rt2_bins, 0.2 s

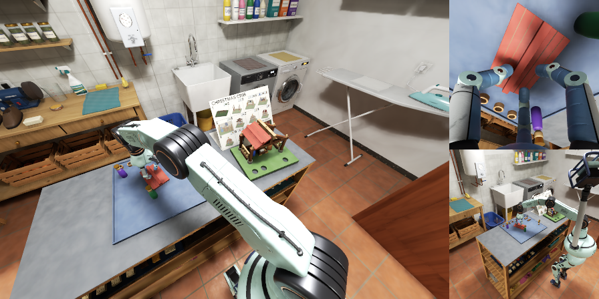R 601 287 66, 2 1 -100, -26 97 1, 38, tips 0 -27 147, 23 14 146, -24 14 147. Base. Camera 41 171 684, 60 -33 -73, -48 -87 0

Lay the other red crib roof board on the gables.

0 128 127 115 127 127 130 186 128 128 128 128 128 128 128 128 128 128 128 128
